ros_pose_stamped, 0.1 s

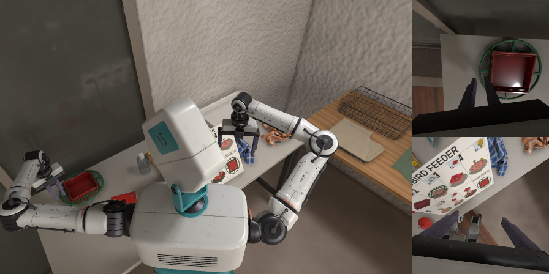R 413 -151 299, 0 0 -100, 0 -100 0, 128. L 310 664 64, 0 1 -100, 81 -59 0, 23. Base. Camera -359 -70 1120, 72 4 -69, 6 -100 0
right_pose: {position: {x: 0.4135, y: -0.1514, z: 0.2986}, orientation: {x: -1.000, y: 0.000, z: 0.000, w: 0.000}}
right_gripper: {position: 0.1280}
left_pose: {position: {x: 0.3102, y: 0.6641, z: 0.0641}, orientation: {x: -0.891, y: -0.453, z: -0.002, w: 0.002}}
left_gripper: {position: 0.0228}
base: {forward: 0.0000, left: 0.0000, turn_left: 0.000}

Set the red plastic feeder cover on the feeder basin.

right_pose: {position: {x: 0.4134, y: -0.1515, z: 0.2986}, orientation: {x: -1.000, y: 0.000, z: 0.000, w: 0.000}}
left_pose: {position: {x: 0.3113, y: 0.6387, z: 0.0677}, orientation: {x: -0.904, y: -0.428, z: -0.002, w: 0.002}}
left_gripper: {position: 0.0618}
base: {forward: 0.0001, left: 0.0000, turn_left: 0.000}
